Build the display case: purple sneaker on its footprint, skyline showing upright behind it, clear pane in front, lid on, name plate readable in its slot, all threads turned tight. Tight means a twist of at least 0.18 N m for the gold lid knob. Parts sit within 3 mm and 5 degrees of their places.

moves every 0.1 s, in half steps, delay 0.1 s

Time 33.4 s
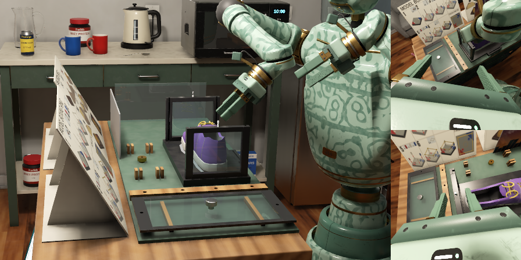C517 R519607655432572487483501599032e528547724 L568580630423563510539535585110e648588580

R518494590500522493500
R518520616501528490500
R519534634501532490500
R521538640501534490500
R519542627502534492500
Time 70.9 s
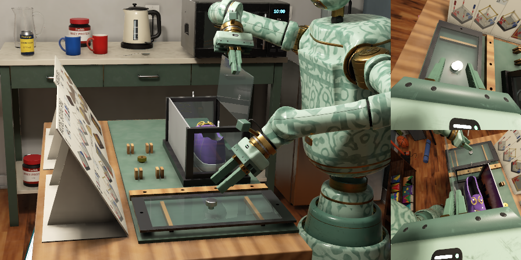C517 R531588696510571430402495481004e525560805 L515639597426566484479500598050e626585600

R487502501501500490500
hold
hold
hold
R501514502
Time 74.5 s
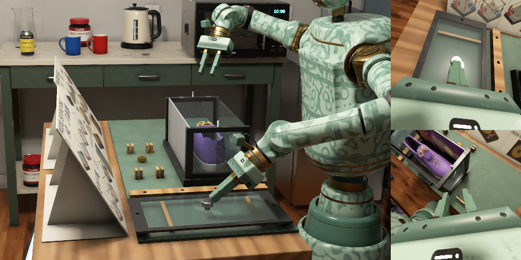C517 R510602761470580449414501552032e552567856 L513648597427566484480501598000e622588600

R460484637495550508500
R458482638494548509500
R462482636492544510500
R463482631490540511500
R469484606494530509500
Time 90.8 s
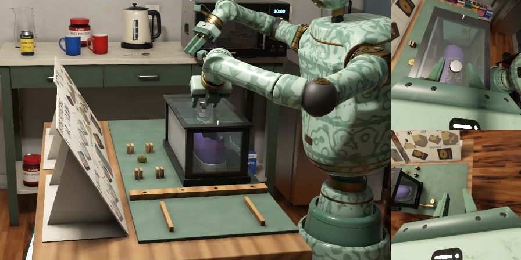C517 R495595814437571468456502590032e584579873 L507614695484568572598501521050e577587617

L503476489
L504460483
L505454485
L504456491
L502458496
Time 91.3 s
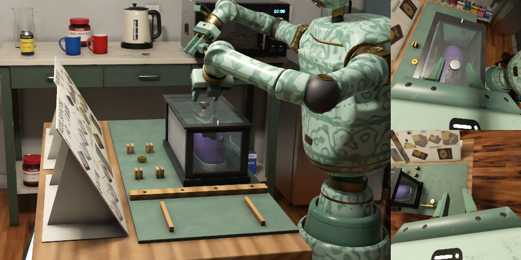C517 R495595814437571468456502590032e584579873 L508606692484567572598501521050e578583616

L501464502
hold
L501494502
hold
hold
B499501498
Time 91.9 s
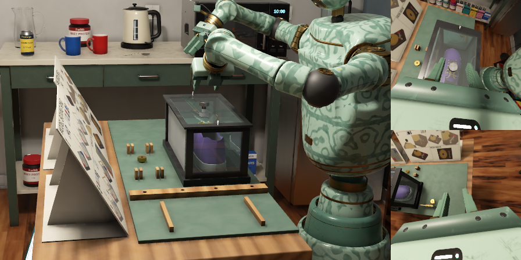C517 R495596814437571468456502590032e584579873 L508601692484567572598501521050e577581617

B496505491
B490512478
L503498498 B485520465
B480528453
B475534443
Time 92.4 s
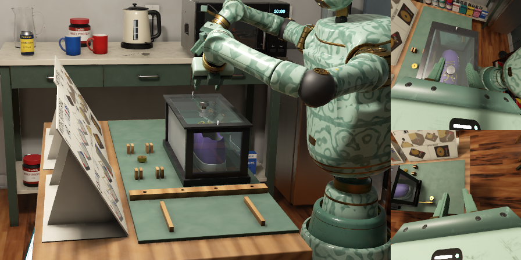C517 R504596819436571472462502592032e596579872 L510601696488568573599501515050e575581616

B472539434
B470542428
B469544425
B468545424
B469545425
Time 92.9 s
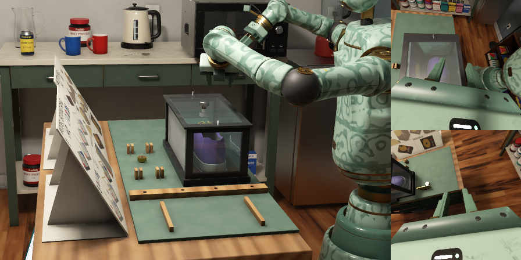C517 R544596830431571488485502599032e646579859 L520601709506568574600501491050e564581616

B471542429
B473538435
B475534442
B479528452
B484521464
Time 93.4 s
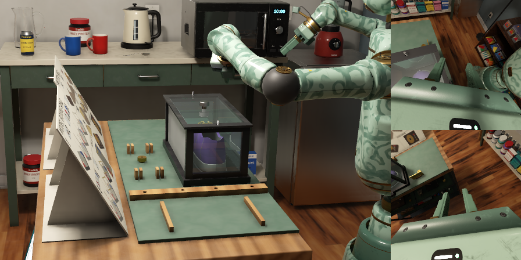C517 R587596830430571506510502599032e693579833 L534601720524568570594501466050e553581619

B490513477
B495506489
hold
hold
hold
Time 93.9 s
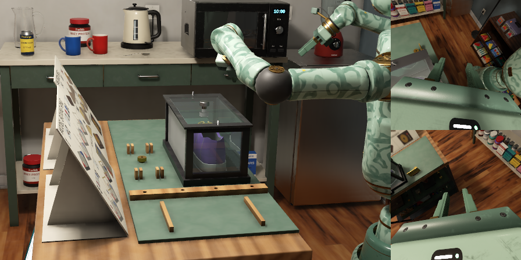C517 R600595828431571511518502598032e706579823 L539601722530567568591501459050e550581620

hold
R477512481500498500540 L492498468496492500500
R451526462500496500540 L481496432491480501500
R427538442501494497540 L469494397484458501500
R412544430501490497537 L460494374477436500500
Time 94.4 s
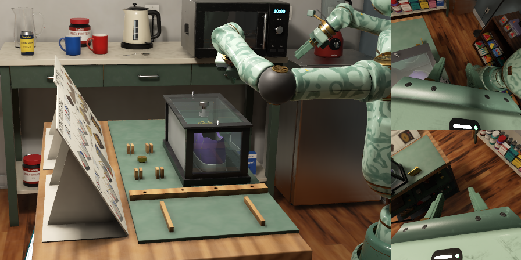C517 R593599823431571510516502599077e698577826 L536600713522571567595500469050e554579609

R403550423501488497500 L457494365478424502500
R401552423501486497500 L456494360483416503500
R400552421499486498500e380490508 L453492360493414504500
R400552421499486498500e380496499 L453490360502414508500
R401550423502486499500e378502488 L457488362509418511500
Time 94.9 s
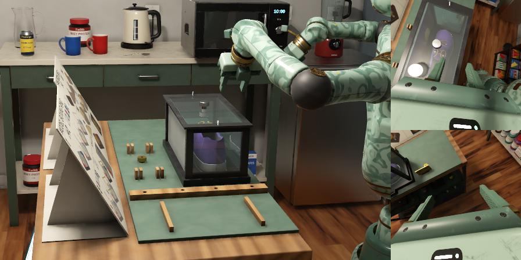C517 R570611806432574503506501600109e674574829 L525599680480579558595500532050e569576587

R401550423502486499500e379510478 L460488370515428512500
R401548423500486500500e381516467 L469488397512452509500
R400552421500486500500e382524458 L481494427508474505500
R399552424500486500500e391526450 L489496462504490502500
R400552425500486500500 L495498484
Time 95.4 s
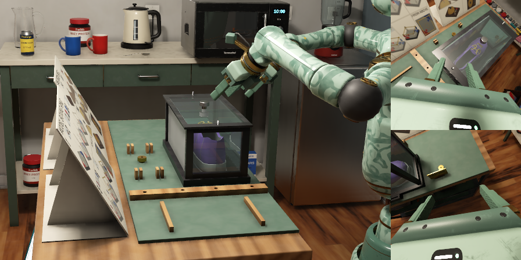C517 R543625785434575495494501600109e642577822 L517596650446571545565501576050e590577571

R403552426498488501500 L500498496500500500500
R409554432498488501500
R430548451501492502500
R454538474501496502500
R476522491 L503498501
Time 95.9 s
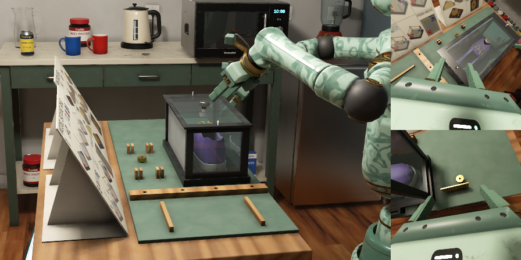C517 R519639767435575487483502598109e618586805 L516596647445570545564501577050e592577570

R489508497
hold
R500500500
hold
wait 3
R486522497
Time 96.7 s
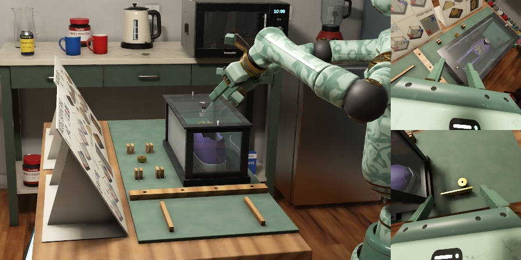C517 R515643765435575487482501598109e615589802 L516596648445570545564501577050e592577570

R472544493
R470550493
R474540495
R487522498
hold
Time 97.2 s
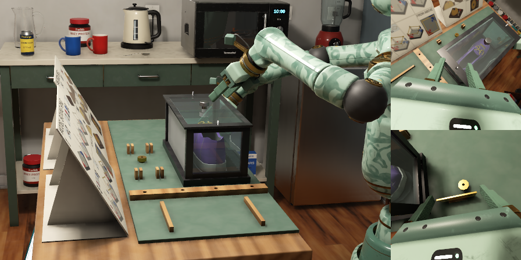C517 R509653764435575487482502598109e611596794 L516596648445570545564501577050e592577570

hold
R500500500500500500460
R500500500500500500460
R502500499500500500460
R502498499500500500490
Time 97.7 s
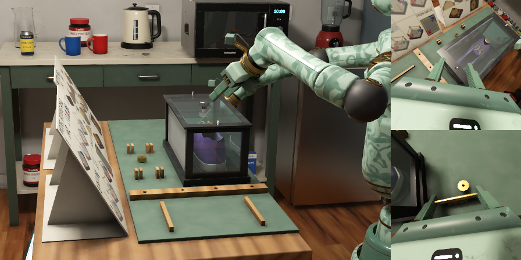C517 R509653764435575487482502598089e611596794 L516596648445570545564501577050e592577570

R502498499500500500490
R500498500500500500490
hold
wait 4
R504476500
R510454501
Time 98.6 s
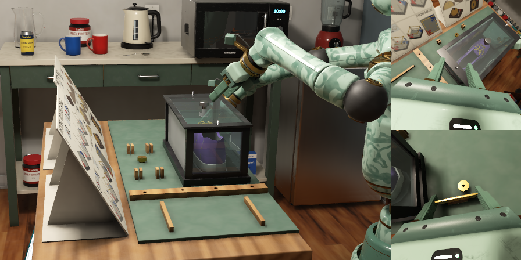C517 R509653764435575487482502598089e611595794 L516596648445570545564501577050e592577570

R539450506501500502500
R571462508
R591478503501500502500
R597490485501500502500e553484556
R592494448501498502500e533490534
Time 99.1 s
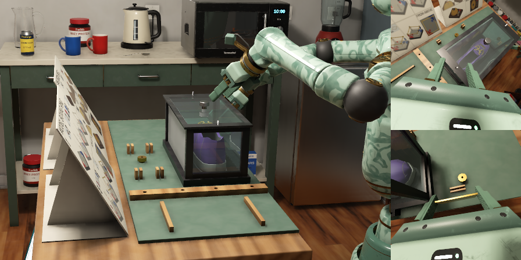C517 R524643765434574488483500598089e622589809 L516596648445570545564501577050e592577570

R584494415501498502500e508496509
R572492392503500501500e481498484
R559490379e460498461
R550490371501500502500e445498445
R542490371e434484428
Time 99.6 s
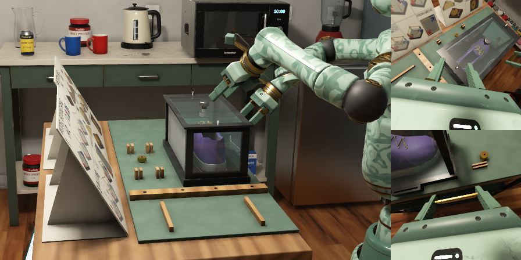C517 R542642743433573490482498598089e620588807 L516596648445570545564501577050e592577570

R532490370501500502500e427460409
R521490370e428452391
R496492390503498501500e442456395
R468496414503498501500e458470406
R437502443501500502500e473484425
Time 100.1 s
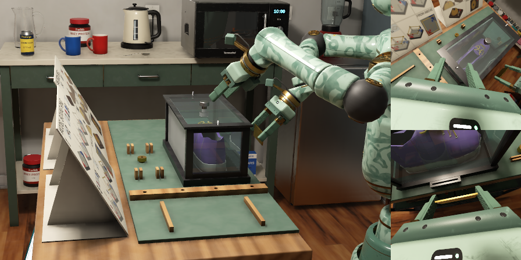C517 R548640710431572491482496598089e602579782 L516596647445570545564501577050e592577570

R419508463500500504500e481496434
R432520481e488514458
R457528491
R480524498
R494510501
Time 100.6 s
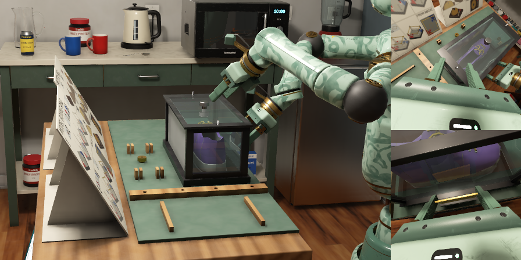C517 R532644700430571492483495598089e598580767 L516596647445570545564501577050e592577570

R499502503
hold
hold
hold
R502506499
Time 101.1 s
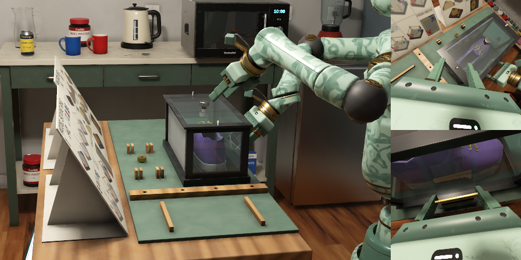C517 R531645701430571491483495598089e598581767 L516596648445570545564501577050e592577570

R502512499501500502500
R502512499
R502506499
hold
R504502500
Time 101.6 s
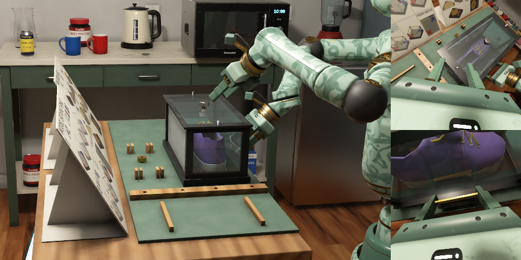C517 R531647700430570492483495598089e598583766 L516596648445570545564501577050e592577570

hold
R506504499499498498500
R503506498497500495500
R501506497494500494500
R499504498494500494500
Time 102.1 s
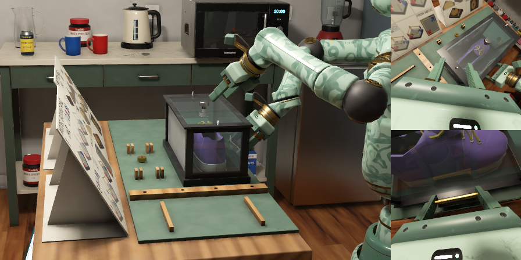C517 R532649700431572490483497598089e598584766 L516596648445570545564501577050e592577570

R500502500495500496500
R500500500496500498500
hold
hold
R500504500499500498500
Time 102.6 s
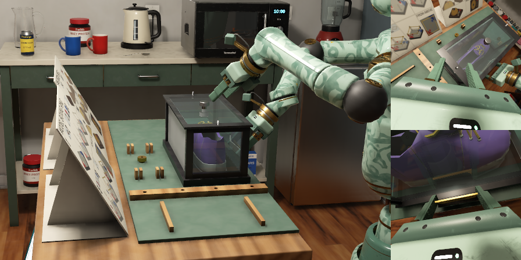C517 R531649700433573488482500598089e598585768 L516596648445570545564501577050e592577570

R498508501
R500510500501500497500
R500508500
R500506500
hold
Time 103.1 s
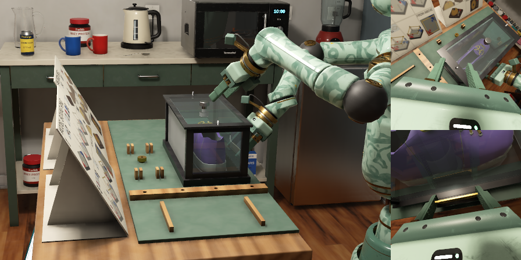C517 R531651700434575488482501598089e598586767 L516596647445570545564501577050e592577570

R500502500
hold
hold
R500500500500500500500
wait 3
R500500500500500500510
R500500500500500500508
hold
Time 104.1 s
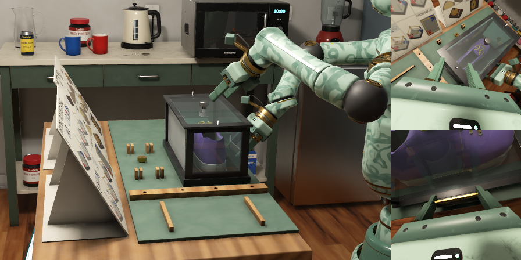C517 R531651700434575488482501598099e598586767 L516596647445570545564501577050e592577570

hold
R507488500
R521466504
R533446515
R535438535500502500500
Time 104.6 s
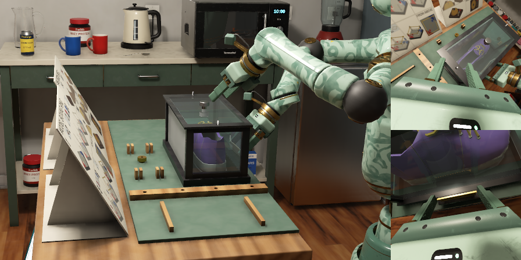C517 R535645701434574487482501598097e599582771 L516596647445570545564501577050e592577570

R531438558500504500500
R525446590500506500500
R519452615500508500500e545456592
R515458627500510500500
R514460630502510499500
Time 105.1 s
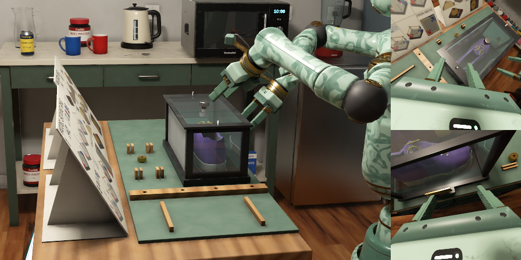C517 R541633722433574490487501599097e605572787 L516596648445570545564501577050e592577570

R516460629502510499500
R523460629500510500500e582472583
R531462627500510500500
R536462623500512500500
R544462621500512500500
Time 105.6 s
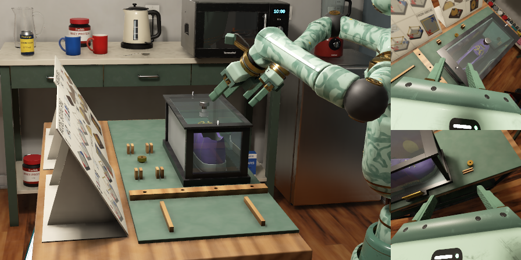C517 R547622755432574496495501600097e625565810 L516596648445570545564501577050e592577570

R550460619501510502500
R557460615501510502500e613492550
R565462613500510500500e617492541
R571462607500512500500
R575460602501512502500
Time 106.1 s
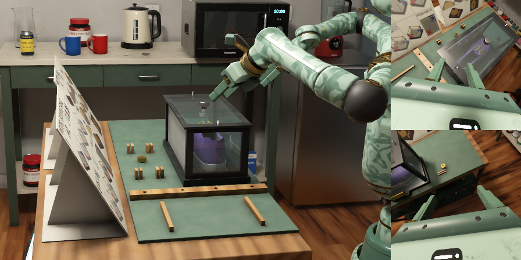C517 R563611788431573503506502600097e660564827 L516596648445570545564501577050e592577570

R582462600501510502500
R589462598500510500500
R591462594500510500500
R591464590500510500500
R589464591501508502500
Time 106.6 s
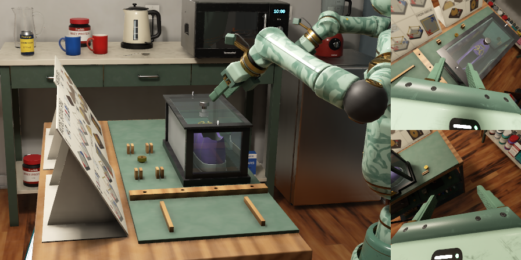C517 R584602811430571508513502599097e687571828 L516596648445570545564501577050e592577570

R577466584501508502500
R559474569
R537482545
R516490523
R505496509
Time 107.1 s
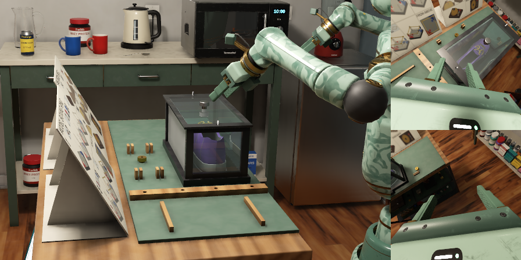C517 R599596828430570510517502599097e705581823 L516596648445570545564501577050e592577570

hold
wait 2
B503500503
B508500508
B514500513
B518500517
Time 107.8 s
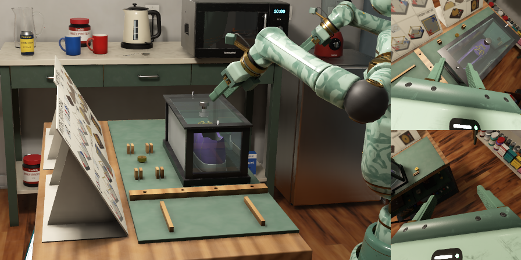C517 R597595828430571510516502599097e703581824 L516595646444570544563501578050e592577570

B521500521
B524500524
B527500526
B530500528
B531500530
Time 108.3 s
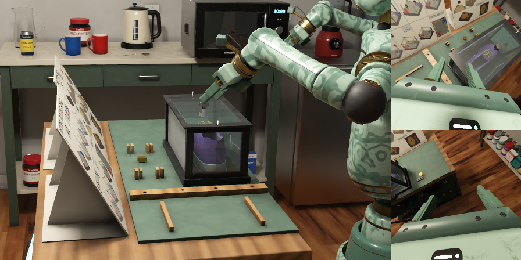C517 R572596826429571504508502600097e675581832 L507596638441570539556501583050e590577568

B531500530
B530500530
B529500529
B528501527
B525500524
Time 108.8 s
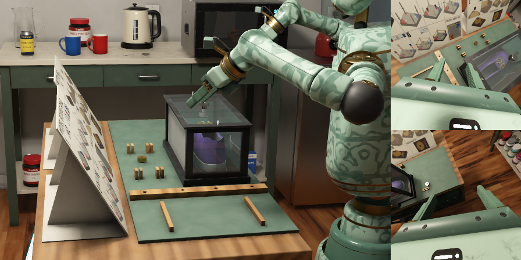C517 R545596821429571497498502600097e650581837 L500596628437570533547501588050e589577567

B521500520
B517500517
B513500513
B509500509
hold
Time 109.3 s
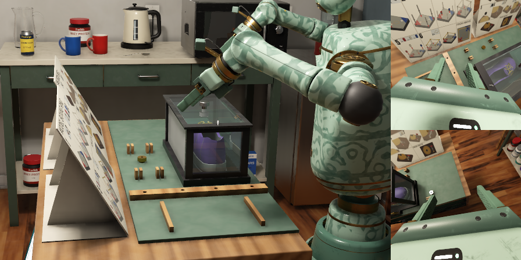C517 R525596816430571492490502599097e628581840 L494596620435570528540501591050e588577565

hold
hold
R494518483501500497460 L487512520499500498494
R481540462501500490460 L466526544499500494500
R469562442502500480465 L441538565494498487500
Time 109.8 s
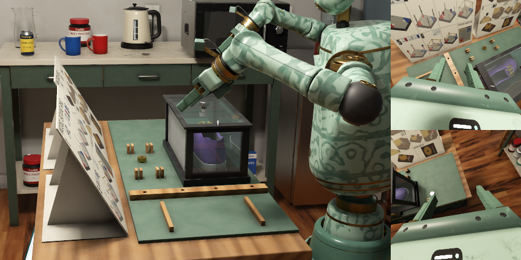C517 R524598813431572492490502599064e625579840 L492597622435571528540501591044e582577567

R465574428503500470500 L427542576492498484500
R465580420503500463500 L419542583492498479500
R466582418504502460500 L416542585491498477500
R467582417504502457500e362458463 L421542589490498476500e379492593
R467580417504500457500 L427544592490496476500
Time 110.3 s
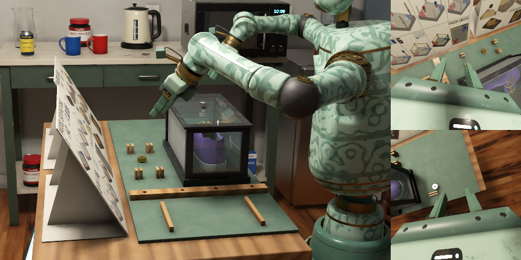C517 R515616796453588494491502600044e602570838 L474608641448582523539499592044e554578579

R468578418504500460500 L437546593489496474500
R468580418504500460500 L448550598488496472500
R469580423505500462500 L464552605486496469500
R473576430503500467500 L480556609485496467500
R484564451501500478500 L503560608486496466500
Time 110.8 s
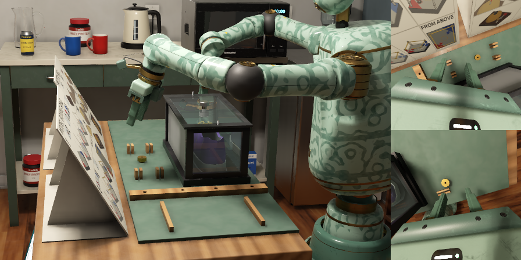C517 R506640772492600499492501600044e562570816 L458623669474596511536499593044e526576620

R493548476500500488500 L522564601486496466500
R498526492 L528578584488496472500
R501510497 L523588561491498482500
R502502499 L515580533495498491500
L506558513498500497500
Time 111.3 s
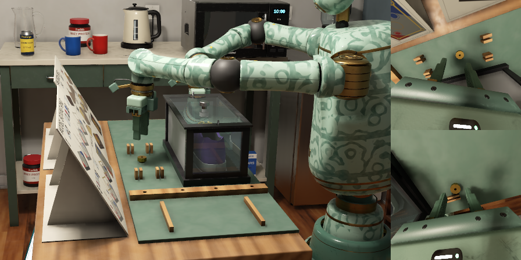C517 R504649768501600499493501600044e557574811 L462642690498600501533500594044e523582647

L502532503
L501514502
hold
hold
hold
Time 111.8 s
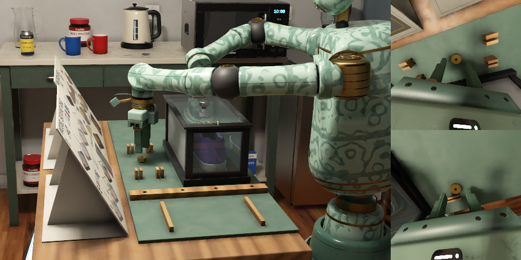C517 R504649767500600499493501600044e557574811 L463650692500600500533500594044e523587652

hold
hold
R499500498 L501498497
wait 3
R500516500
R500536500
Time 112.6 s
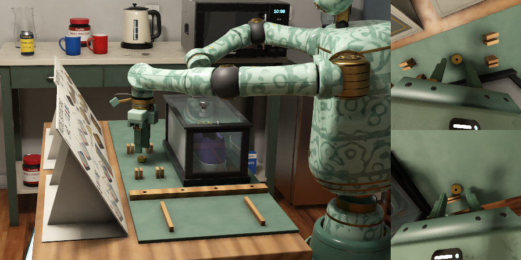C517 R504649767500600499493501600044e557574811 L463650691500600500533500594044e523587651

R500542500
R502536499
R502520499
hold
hold
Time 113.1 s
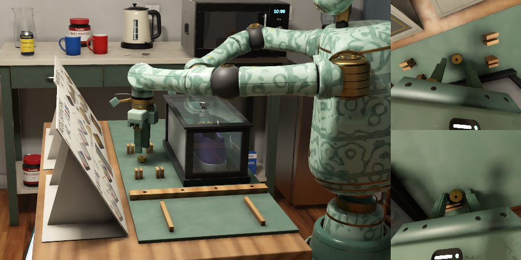C517 R503658767500600499493501600044e556579810 L463650691500600500533500594044e523587651

R502498499500500500460
R502498499502500499460
R500498500500500500460
R500498500500500500490
R502498499500500500490
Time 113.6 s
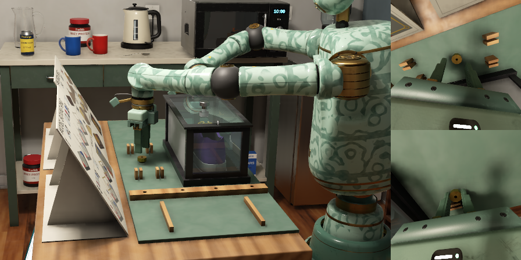C517 R503658767501600499493501600025e556579810 L463650691500600500533500594044e523587651

R502498499500500500490
hold
hold
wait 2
R500472500
R500442500
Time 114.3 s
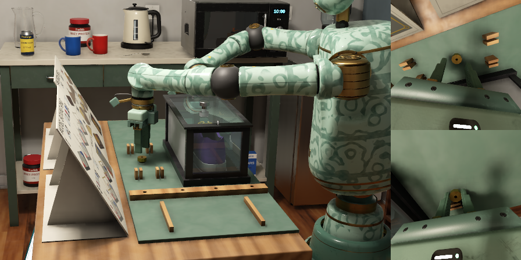C517 R504658767501600499493501600025e556579810 L463650691500600500533500594044e523587651

R502406499
R502386496500496500500
R499374487500484500500
R499376472502468499500
R497392453502444499500
